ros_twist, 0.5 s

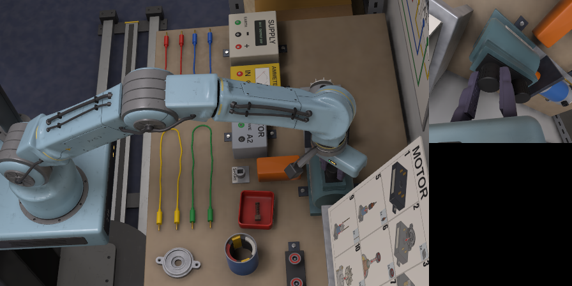R 693 -56 144, 0 -1 -100, -77 64 -1, 27. Camera 606 -789 1434, -10 53 -84, 99 0 -11

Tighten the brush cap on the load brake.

twist: {linear: {x: 0.026, y: 0.007, z: 0.001}, angular: {x: 0.01, y: -0.01, z: -2.09}}
gripper: {position: 0.015}
